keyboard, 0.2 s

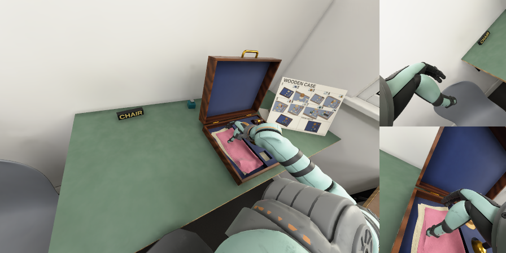R 259 425 401, -24 95 19, 5 -19 98, 66, tips 13 0 105, 18 78 106, 3 79 106. L -451 244 9, -9 97 25, 32 26 -91, 49, tips 12 -8 105, 18 -70 105, 3 -70 105. Base. Head -41 35. Camera 505, 12 71 70, 99 -16 0

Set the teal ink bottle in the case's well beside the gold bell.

R> a57 f7 w5 e1 j2 L> x1
